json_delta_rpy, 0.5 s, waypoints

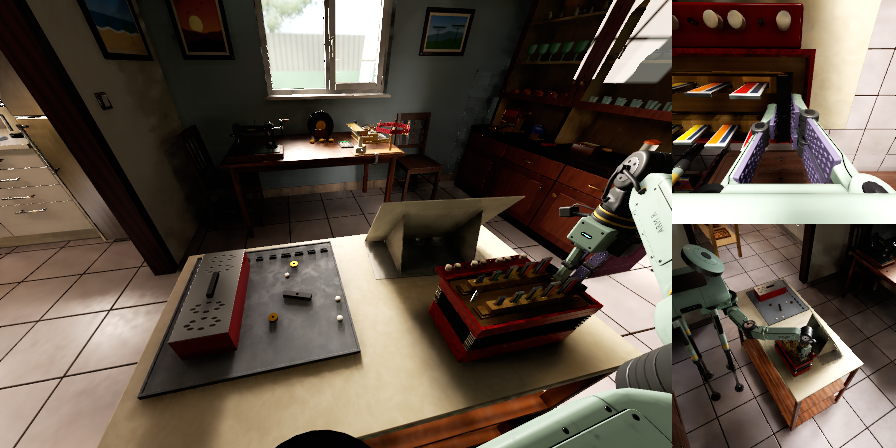R 524 -585 180, 1 0 -100, 6 -100 0, 15. Base. Camera 242 -11 572, 81 -11 -58, -13 -99 0

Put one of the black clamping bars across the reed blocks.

{"arm": {"rotation": {"roll": 0.0, "pitch": 0.7, "yaw": -0.5}, "grip": 0.07}, "base": {"forward": 0.0, "left": -0.1, "turn_left": 0.0}}
